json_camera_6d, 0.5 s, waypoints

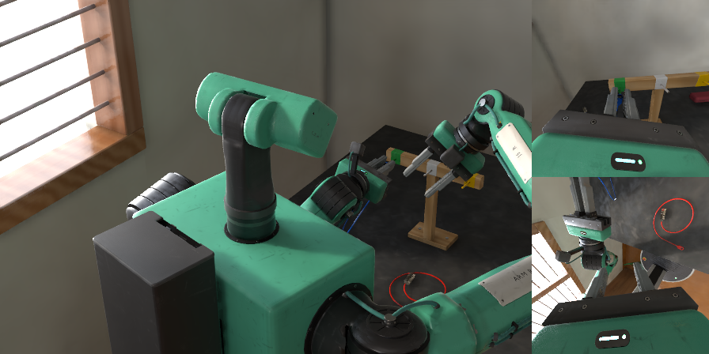R 306 8 1755, -62 61 49, 71 70 3, 49. L 265 -29 1954, 60 -35 72, 77 50 -40, 11. Camera 1200, -4 -86 -52
{"right": {"position": [0.306, 0.008, 1.755], "rotation": [0.326, -0.363, 0.873, 0.713, 0.701, 0.025], "gripper": 0.049}, "left": {"position": [0.265, -0.029, 1.954], "rotation": [0.221, -0.789, -0.573, 0.767, 0.503, -0.397], "gripper": 0.011}}

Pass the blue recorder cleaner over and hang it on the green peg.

{"right": {"position": [0.306, 0.008, 1.755], "rotation": [0.326, -0.363, 0.873, 0.713, 0.701, 0.025], "gripper": 0.049}, "left": {"position": [0.272, -0.033, 1.963], "rotation": [0.221, -0.789, -0.573, 0.768, 0.503, -0.397], "gripper": 0.000}}
